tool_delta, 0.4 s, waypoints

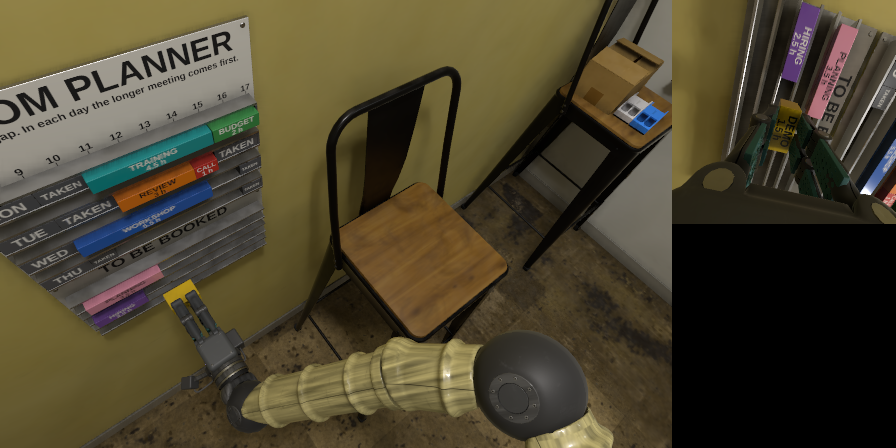R -210 806 302, -62 1 78, -1 -100 0, 25. Base. Camera 1633, 9 84 54, 99 -11 0

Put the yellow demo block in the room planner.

R409628490499499501475 B500500500
